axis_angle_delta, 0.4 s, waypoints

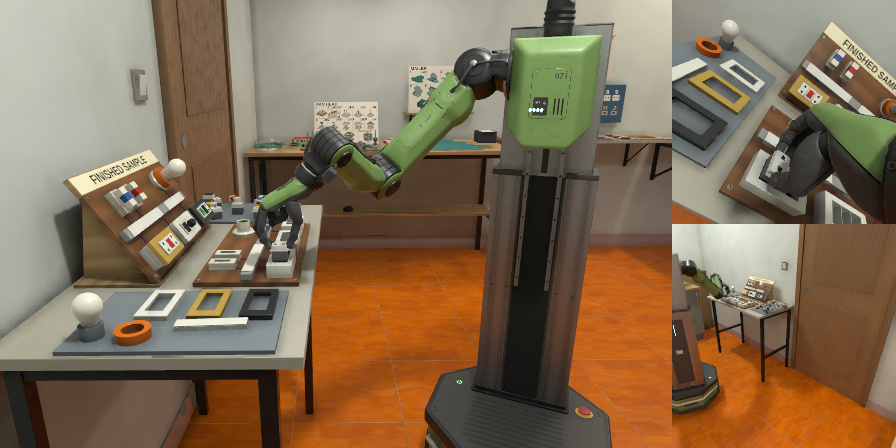R 527 -466 880, 0 -4 -100, 42 -91 3, 26, tips 15 27 124, 24 68 125, 7 68 125, -10 43 55. Base. Camera 1335 51 1200, -86 -41 -28, -43 90 -1

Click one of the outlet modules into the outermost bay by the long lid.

position: 0.0 0.0 -0.9; rotation: -0.82 0.24 0.53 0.8; gripper: 1.1; thumb: 0.3 2.7 -1.0; index: -0.2 -1.3 -0.4; middle: -0.1 -1.4 -0.5; ring: 0.0 0.0 0.0
base: 0.0 0.0 0.0
